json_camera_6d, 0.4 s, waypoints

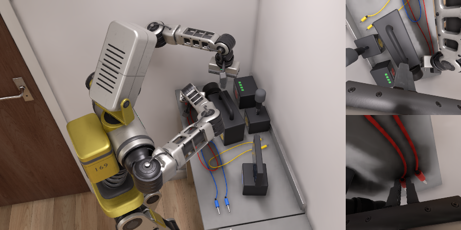R 103 -65 1753, 15 14 98, -98 -8 17, 13. L 204 -121 1504, 8 64 77, -93 -24 29, 0. Base. Camera 2186, -8 -64 -77
{"right": {"position": [0.103, -0.065, 1.753], "rotation": [-0.101, 0.987, -0.123, -0.983, -0.080, 0.167], "gripper": 0.013}, "left": {"position": [0.204, -0.121, 1.504], "rotation": [-0.365, 0.735, -0.572, -0.928, -0.236, 0.289], "gripper": 0.000}, "base": [0.000, 0.000, 0.000]}

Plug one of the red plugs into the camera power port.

{"right": {"position": [0.102, -0.066, 1.752], "rotation": [-0.101, 0.987, -0.121, -0.983, -0.080, 0.166], "gripper": 0.000}, "left": {"position": [0.204, -0.119, 1.507], "rotation": [-0.365, 0.734, -0.572, -0.928, -0.235, 0.290], "gripper": 0.000}, "base": [0.000, 0.000, 0.000]}
